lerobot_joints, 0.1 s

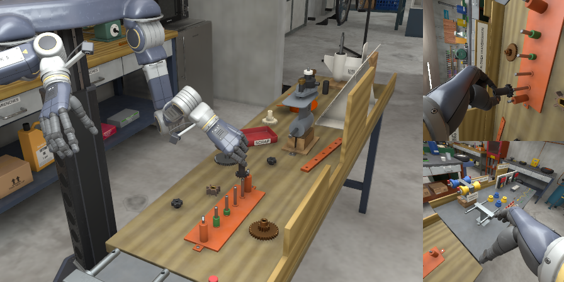R joints 60 91 -73 133 52 -102 122, 443 -221 325, 41 23 -88, 64 -76 9, 96, tips 15 -12 123, 21 106 124, 4 106 125, -13 107 122, -28 104 102. L joints 7 18 -27 103 -26 -81 -11, 528 206 134, 16 59 -79, -97 26 0, 7, tips 15 -31 124, 15 -60 125, 7 -45 63, -10 -43 56, -22 -42 51. Torso joints 595. Base. Camera 1270 -583 735, -66 60 -44, 68 73 -2
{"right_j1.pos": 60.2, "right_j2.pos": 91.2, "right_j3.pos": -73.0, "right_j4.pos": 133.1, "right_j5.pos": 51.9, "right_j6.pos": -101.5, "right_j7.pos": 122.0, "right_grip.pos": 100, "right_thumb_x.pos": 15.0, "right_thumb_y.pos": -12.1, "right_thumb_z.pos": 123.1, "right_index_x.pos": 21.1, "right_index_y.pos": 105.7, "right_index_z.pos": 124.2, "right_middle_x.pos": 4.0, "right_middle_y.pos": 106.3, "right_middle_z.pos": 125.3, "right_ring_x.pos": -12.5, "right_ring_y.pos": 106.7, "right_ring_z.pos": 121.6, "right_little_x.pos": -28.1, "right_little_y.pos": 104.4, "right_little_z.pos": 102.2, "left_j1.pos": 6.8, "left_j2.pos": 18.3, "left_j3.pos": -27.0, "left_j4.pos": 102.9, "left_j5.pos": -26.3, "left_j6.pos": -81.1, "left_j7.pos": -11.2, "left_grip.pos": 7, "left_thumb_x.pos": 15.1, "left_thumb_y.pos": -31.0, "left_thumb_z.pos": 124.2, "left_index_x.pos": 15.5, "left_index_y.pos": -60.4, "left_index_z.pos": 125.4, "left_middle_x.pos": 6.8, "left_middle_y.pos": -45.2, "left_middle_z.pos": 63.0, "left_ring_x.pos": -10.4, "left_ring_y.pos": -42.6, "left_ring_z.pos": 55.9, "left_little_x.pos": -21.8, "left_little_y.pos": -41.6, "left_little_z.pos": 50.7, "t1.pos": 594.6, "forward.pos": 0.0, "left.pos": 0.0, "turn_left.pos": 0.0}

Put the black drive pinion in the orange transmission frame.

{"right_j1.pos": 60.2, "right_j2.pos": 91.0, "right_j3.pos": -72.7, "right_j4.pos": 132.7, "right_j5.pos": 52.4, "right_j6.pos": -101.5, "right_j7.pos": 121.6, "right_grip.pos": 100, "right_thumb_x.pos": 14.9, "right_thumb_y.pos": -12.0, "right_thumb_z.pos": 123.1, "right_index_x.pos": 21.1, "right_index_y.pos": 105.6, "right_index_z.pos": 124.3, "right_middle_x.pos": 3.9, "right_middle_y.pos": 106.3, "right_middle_z.pos": 125.3, "right_ring_x.pos": -12.6, "right_ring_y.pos": 106.7, "right_ring_z.pos": 121.6, "right_little_x.pos": -28.2, "right_little_y.pos": 104.3, "right_little_z.pos": 102.2, "left_j1.pos": 7.1, "left_j2.pos": 17.8, "left_j3.pos": -26.9, "left_j4.pos": 102.6, "left_j5.pos": -26.3, "left_j6.pos": -80.2, "left_j7.pos": -11.1, "left_grip.pos": 0, "left_thumb_x.pos": 16.0, "left_thumb_y.pos": -45.6, "left_thumb_z.pos": 119.7, "left_index_x.pos": 17.4, "left_index_y.pos": -45.8, "left_index_z.pos": 120.8, "left_middle_x.pos": 6.8, "left_middle_y.pos": -45.3, "left_middle_z.pos": 63.0, "left_ring_x.pos": -10.5, "left_ring_y.pos": -42.2, "left_ring_z.pos": 56.1, "left_little_x.pos": -21.4, "left_little_y.pos": -41.6, "left_little_z.pos": 50.5, "t1.pos": 594.6, "forward.pos": -0.1, "left.pos": 0.0, "turn_left.pos": 0.0}
